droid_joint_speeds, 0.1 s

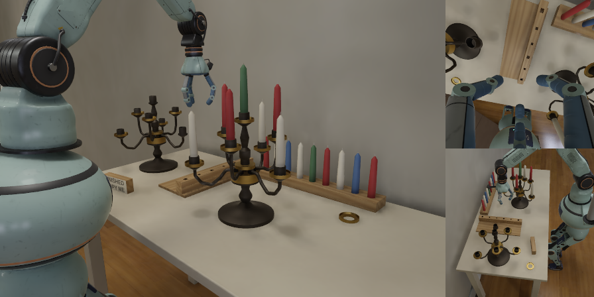R joints -14 29 93 -2 53 120, 514 121 1021, 0 -1 -100, -26 -97 1, 65, tips 0 -40 147, 35 20 147, -35 20 147. Torso joints 313. Base. Camera -227 -799 1172, 66 71 -26, 73 -69 -3

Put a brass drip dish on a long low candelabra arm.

[0.00, 0.00, 0.00, 0.00, 0.00, 0.00, 0.54, 0.000, 0.000, 0.000, 0.000, 0.000, 0.000, 0.000, 0.000, 0.000, 0.000, 0.066, -0.154, 0.00]
